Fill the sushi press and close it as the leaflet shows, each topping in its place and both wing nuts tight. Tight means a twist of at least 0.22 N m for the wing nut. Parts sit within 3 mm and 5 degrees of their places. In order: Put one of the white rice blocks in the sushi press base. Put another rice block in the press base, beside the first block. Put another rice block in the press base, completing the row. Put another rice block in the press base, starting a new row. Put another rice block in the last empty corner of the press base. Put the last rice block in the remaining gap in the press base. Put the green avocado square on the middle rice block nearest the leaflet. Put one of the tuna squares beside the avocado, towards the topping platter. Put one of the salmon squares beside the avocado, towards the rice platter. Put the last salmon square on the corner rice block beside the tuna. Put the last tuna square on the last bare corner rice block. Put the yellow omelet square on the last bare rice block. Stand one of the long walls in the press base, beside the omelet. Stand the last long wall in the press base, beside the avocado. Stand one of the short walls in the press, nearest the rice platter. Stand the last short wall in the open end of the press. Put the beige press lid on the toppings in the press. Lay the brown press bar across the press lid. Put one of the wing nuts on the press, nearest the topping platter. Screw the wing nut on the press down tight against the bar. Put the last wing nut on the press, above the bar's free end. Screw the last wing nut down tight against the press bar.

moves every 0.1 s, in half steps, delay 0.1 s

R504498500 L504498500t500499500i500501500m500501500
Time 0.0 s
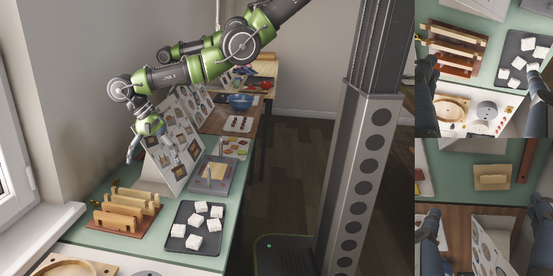C524 R472610603500600500400500508126t500425646i512574647m488574647e535524588 L460610457500600500600500492126t500575645i512426647m488426647e524524461

R514504516500490500500 L507504504499486502500t500491500i500509500m500509500
R525514539501474498500 L512516512497466501500t500488500i500512500m500512500
R548528574503452499500 L520532517493438503500t500489500i500511500m500511500
R572538605503432499500 L533546518490414505500t500489500i500511500m500511500
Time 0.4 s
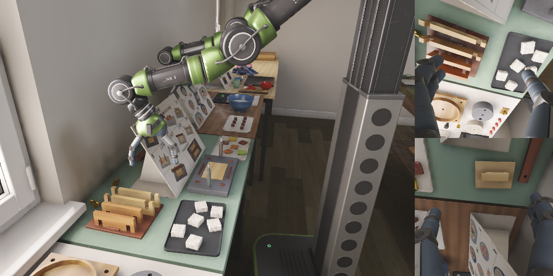C524 R475612608500600500400500497126t500425646i512574647m488574647e537526589 L461613458500600498600501507109t500564646i512438647m488438647e525525461

R603534619505428499500 L556558504489396507500t500489500i500511500m500511500
R631520615505434499500 L583566483489390507500t500489500i500511500m500511500
R657500600507446497500 L609568456492390502500t500489500i500511500m500511500
R673484585507458497500 L633570431496394495500t500489500i500511500m500511500
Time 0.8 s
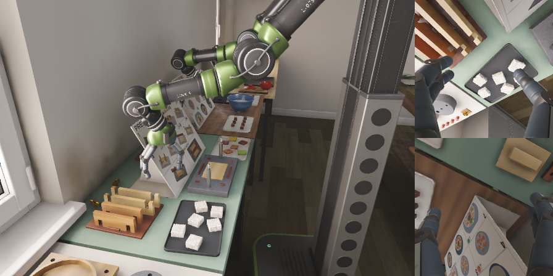C524 R492617626500600502408501461126t500425646i512574647m488574647e556541591 L471623456499600491580506560084t500551646i512450647m488450647e540538459

R682472574507468497500 L645570415504396490500t500489500i500511500m500511500
R685468569505472499500 L647572409510392495500t500489500i500511500m500511500
R685466566505474499500 L636570415511388502500t500499500i500501500m500501500
R685466566505474499500 L620564426509388508500t500493499i500506499m500506499
